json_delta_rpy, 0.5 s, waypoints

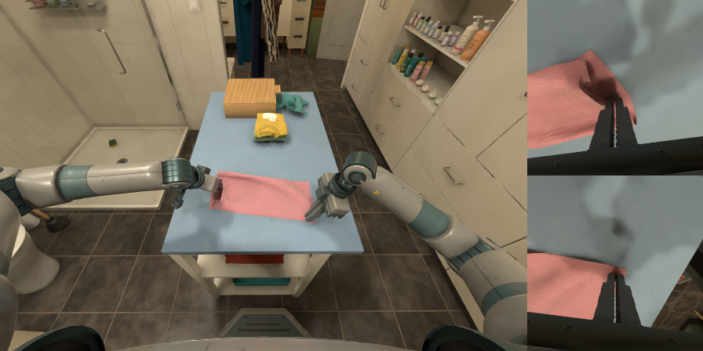R 467 -157 18, 0 31 -95, -100 -3 -1, 4. L 601 175 19, 50 -20 -85, 37 93 0, 4. Base. Head 0 50. Camera 131 0 639, 64 0 -77, 0 -100 0

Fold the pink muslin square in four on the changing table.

{"right": {"position": {"x": -0.1, "y": -4.5, "z": -4.8}, "rotation": {"roll": -0.2, "pitch": 0.1, "yaw": -0.1}, "grip": 0.05}, "left": {"position": {"x": 0.1, "y": 1.0, "z": 13.2}, "rotation": {"roll": 0.1, "pitch": 0.1, "yaw": 0.1}, "grip": 0.06}, "base": {"forward": -0.2, "left": 0.0, "turn_left": 0.0}, "head": {"pan": -0.1, "tilt": 0.0}}
